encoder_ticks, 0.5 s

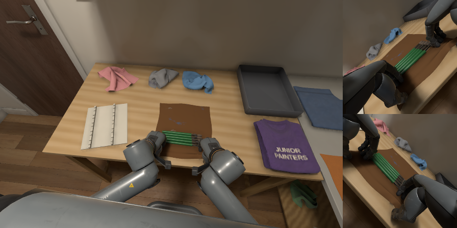R joints -19 26 -45 126 -17 -64 36, 372 -91 16, 1 -1 -100, 98 22 1, 33, tips 16 20 123, 26 70 124, 6 70 124, -15 69 121. L joints -14 32 -48 127 -16 -67 49, 371 95 17, -1 -1 -100, -99 14 1, 28, tips 17 -25 124, 26 -69 125, 6 -69 125, -15 -69 121. Torso joints 666. Base. Head 8 55. Camera 120 10 650, 57 8 -82, 14 -99 0
1833,2339,1541,3482,1857,1323,2459,33,16,20,123,26,70,124,6,70,124,-15,69,121,1886,2414,1497,3489,1861,1288,2604,28,17,-25,124,26,-69,125,6,-69,125,-15,-69,121,666,0,0,2048,2138,2674

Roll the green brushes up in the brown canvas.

1847,2331,1543,3467,1862,1324,2458,19,17,26,124,25,62,124,6,62,124,-14,60,121,1901,2407,1500,3476,1876,1281,2598,12,17,-32,124,24,-58,125,6,-59,125,-13,-58,121,665,0,0,2048,2139,2674
